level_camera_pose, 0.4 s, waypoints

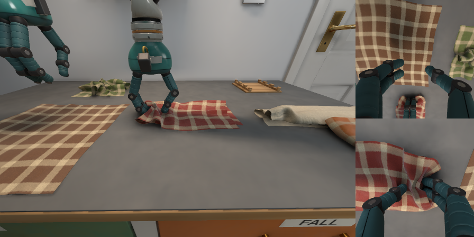R -57 140 295, 0 100 0, -99 0 -11, 28, tips 0 -23 145, 12 22 147, -12 22 147. L -279 52 296, -1 100 0, -1 0 100, 40, tips 0 29 145, 12 -28 147, -12 -28 147. Base. Head 0 30. Camera 335, 0 50 87, 100 0 0
R486535324500600500401500489028t500500500i500500500m500500500 L430513324499600500499500600040t500500500i500500500m500500500 B500500500 E500500

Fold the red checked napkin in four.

R487536324500600500401500489000t500523491i500482494m500482494
